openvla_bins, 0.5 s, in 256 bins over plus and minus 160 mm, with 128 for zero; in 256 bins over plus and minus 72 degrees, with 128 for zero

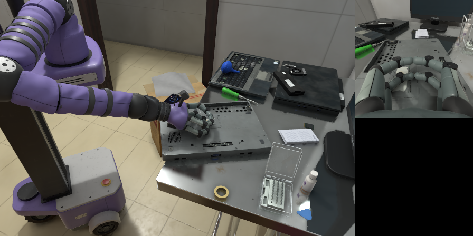R 110 12 842, 94 19 28, 10 64 -76, 0, tips 18 -8 130, 18 6 130, -18 8 130, -18 -7 130. Camera 1311, -1 -77 -64

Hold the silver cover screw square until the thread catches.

129 128 129 128 127 128 0 128 128 128 128 129 129 128 129 128 128 127 128
